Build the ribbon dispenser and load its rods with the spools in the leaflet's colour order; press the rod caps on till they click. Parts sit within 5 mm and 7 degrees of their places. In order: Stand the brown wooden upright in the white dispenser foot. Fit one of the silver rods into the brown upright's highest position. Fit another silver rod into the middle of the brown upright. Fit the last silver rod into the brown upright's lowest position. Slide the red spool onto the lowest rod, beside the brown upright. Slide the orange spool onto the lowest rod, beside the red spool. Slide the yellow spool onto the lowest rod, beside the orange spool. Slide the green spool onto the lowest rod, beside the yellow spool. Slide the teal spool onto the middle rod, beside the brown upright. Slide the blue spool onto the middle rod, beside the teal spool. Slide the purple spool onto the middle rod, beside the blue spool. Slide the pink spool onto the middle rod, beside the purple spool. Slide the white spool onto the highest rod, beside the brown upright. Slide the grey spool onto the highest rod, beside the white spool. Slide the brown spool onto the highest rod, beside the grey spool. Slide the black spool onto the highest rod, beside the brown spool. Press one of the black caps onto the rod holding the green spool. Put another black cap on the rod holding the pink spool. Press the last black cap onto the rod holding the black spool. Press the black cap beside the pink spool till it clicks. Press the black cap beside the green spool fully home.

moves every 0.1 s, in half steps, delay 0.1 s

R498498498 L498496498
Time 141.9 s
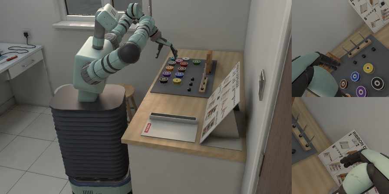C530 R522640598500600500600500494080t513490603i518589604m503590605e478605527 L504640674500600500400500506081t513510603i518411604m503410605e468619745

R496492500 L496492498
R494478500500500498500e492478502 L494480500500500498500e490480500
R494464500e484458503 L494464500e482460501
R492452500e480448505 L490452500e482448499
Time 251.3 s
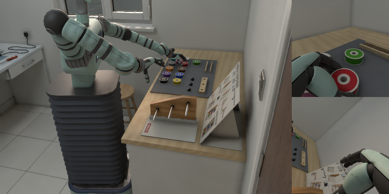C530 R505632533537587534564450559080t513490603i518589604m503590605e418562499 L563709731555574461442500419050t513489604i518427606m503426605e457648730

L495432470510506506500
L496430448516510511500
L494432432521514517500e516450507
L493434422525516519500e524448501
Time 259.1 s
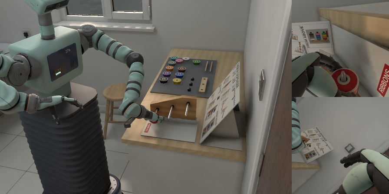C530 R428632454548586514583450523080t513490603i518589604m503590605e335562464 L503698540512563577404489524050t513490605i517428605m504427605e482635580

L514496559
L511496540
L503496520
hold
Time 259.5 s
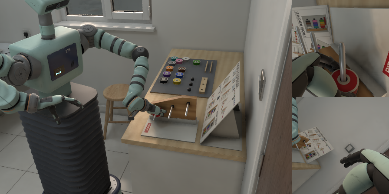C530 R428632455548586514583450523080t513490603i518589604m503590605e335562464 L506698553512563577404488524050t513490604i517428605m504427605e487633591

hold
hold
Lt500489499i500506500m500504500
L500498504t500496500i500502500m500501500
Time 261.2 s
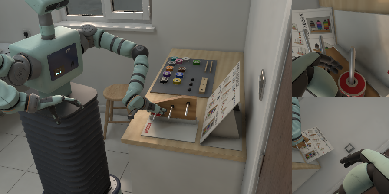C530 R428632455548587514583450523080t513490603i518589604m503590605e335562464 L505694549511563577404488524065t513499605i518422605m503422605e487630587

L511436484486498500500e510446500
L524432503474496501500e523452539
L532434515468494501500e526464563
L535436521464494501500
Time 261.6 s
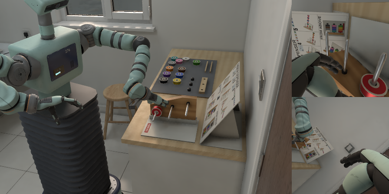C530 R428633454548586514583450523080t513490603i518589604m503590605e335562464 L509679545510573568403491524065t513499605i518422605m503422605e490619589

L533438521464494501500
L533438519466494501500
L533438517466494501500
L533440519466494501500e506496566
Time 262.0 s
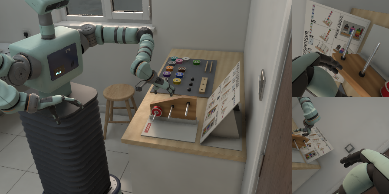C530 R428632455548586514583450523080t513490603i518589604m503590605e335562463 L516666548507589546402497521065t513499605i518422605m503422605e494613605

L533440521464494501500e502502566
L535440521464494501500
L533440521466494501500
L531442519466494501500
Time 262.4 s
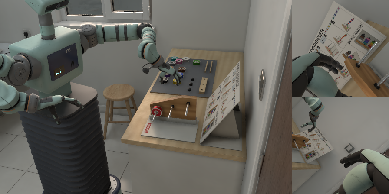C530 R428632454548586514583450523080t513490603i518589604m503590605e335562464 L523655550505597524402501517065t513499605i518422605m503422605e494611620

L527448517470494499500
L522460513478496499500
L512478508488498500500
hold
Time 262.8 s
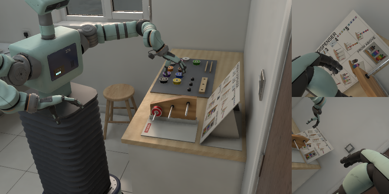C530 R428632455548587514583450523080t513490603i518589604m503590605e335562464 L530644553505600501401504513065t513499605i518422605m503422605e493609629

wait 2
L498496502
hold
L498496500
hold
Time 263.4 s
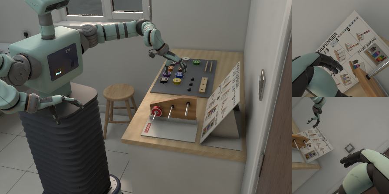C530 R428632455548587514583450523080t513490603i518589604m503590605e335562464 L530644553505600501401505512065t513499605i518422605m503422605e492609630

hold
hold
B500502503
B500508513
B500517526
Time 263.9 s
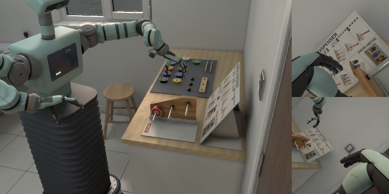C530 R428633455548586514583450524080t513490603i518589604m503590605e336562464 L530644554505600501401505512065t513499605i518422605m503422605e492609631

B501527539
L504500514 B501535551
B500541561
B499545568
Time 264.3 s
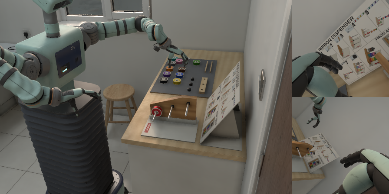C530 R446633470546586520580450533080t513490603i518589604m503590605e353562469 L536644580505600501400505501065t513499605i518422605m503422605e490609653

B499547571
B499549573
B499548571
B499545567
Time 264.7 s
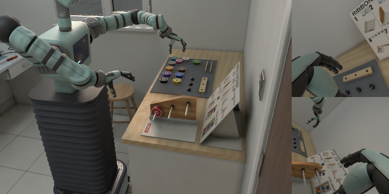C530 R475632507541587529571450549080t513490603i518589604m503590605e384562485 L539644633504600502402505479065t513499605i518422605m503422605e478609694

B500540560
B500534551
L496496494500500500500 B500526539
L496494492 B500517526
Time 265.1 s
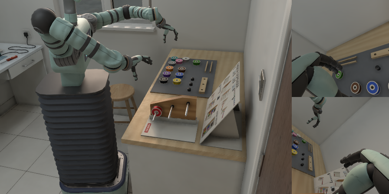C530 R493632543535587535561450562080t513490603i518589604m503590605e408562503 L532644679504600502408504462065t513499605i518422605m503422605e462609726

B500508512
hold
hold
hold
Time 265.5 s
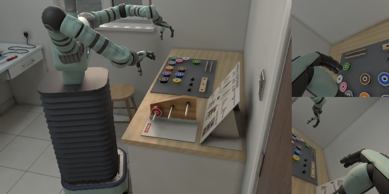C530 R496632552533587537558450565080t513490603i518589604m503590605e413562509 L529644690504600502410504457065t513499605i518422605m503422605e456609734

hold
hold
hold
hold
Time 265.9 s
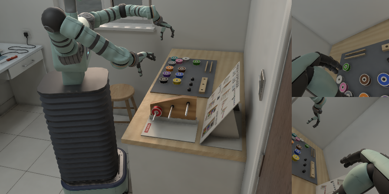C530 R496632551533587538558450564080t513490603i518589604m503590605e413562509 L529644689504600503410504457065t513499605i518422605m503422605e456609734

hold
L498522514492498496500t500502500i500498500m500498500
L497548532482494489500t500508500i500492500m500493500
L497564544476492487500t500510499m500490500
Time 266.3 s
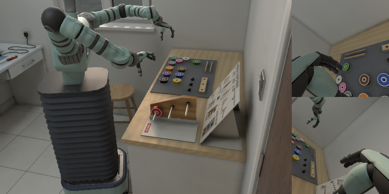C530 R496632551533587537558450564080t513490603i518589604m503590605e413562509 L529644689504600502410505457065t513499605i518422605m503422605e455610735

L496572550472490485500i500493499
L496578550473490483500
L496578548473492483500
L496576548473492483500
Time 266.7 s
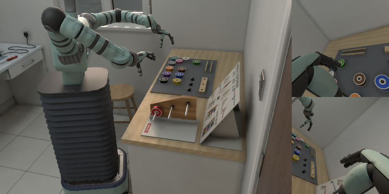C530 R496632551533587537558450564080t513490603i518589604m503590605e413562509 L529660698514598484413505450081t513509604i518413605m503412605e444620743

L496576548473490483500
L498578548470490485500
L498578548470490485500
L498578548473490483500
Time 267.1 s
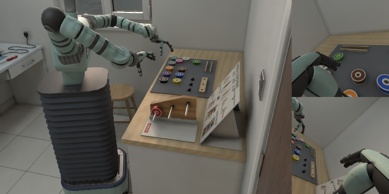C530 R496632551533586538558450564080t513490603i518589604m503590605e413562509 L529680709529589463418503443081t513509604i518412605m503412605e433629748

L496578546473490483500
L497566538476492485500
L499550530482492489500
L497526516
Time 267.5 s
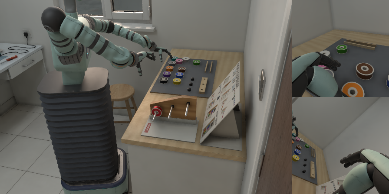C530 R496632551533587537558450564080t513490603i518589604m503590605e413562509 L530696719541576449422500438081t513510604i518412605m503412605e426640748

L498506504498498498500
hold
hold
L504512492t500498501i500503501m500503500
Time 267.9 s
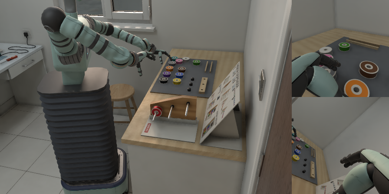C530 R496632551533587537558450564080t513490603i518589604m503590605e413562509 L530699721544573447423500436081t513510604i518412605m503412605e425644747

L511526484t500496501i500505501m500505500e517524483
L515530480t500495501m500505500e519528479
L515530482i500504500m500505500e517530477
L513530482500498498500t500496500i500504499m500505500e515530476
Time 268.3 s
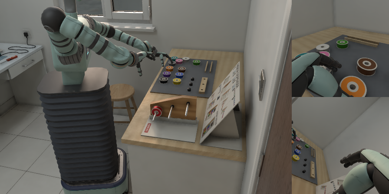C530 R496632551533587537558450564080t513490603i518589604m503590605e413562509 L532705718544573447423499436078t513507604i518417606m503416605e428648744

L509526484i500504500m500505500
L504514490t500498499i500504500m500505500
Lt500498499i500505500m500505500
Lt500496500m500505500
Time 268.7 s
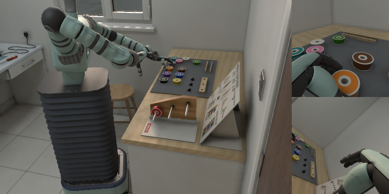C530 R496632551533587537558450564080t513490603i518589604m503590605e413562509 L534710715545572447424500435068t513502605i518421605m504422605e430653740

Lt500495500i500504500m500505500
Lt500494500i500505500m500505500
Li500505500m500505500
Lt500495500i500505500m500505500
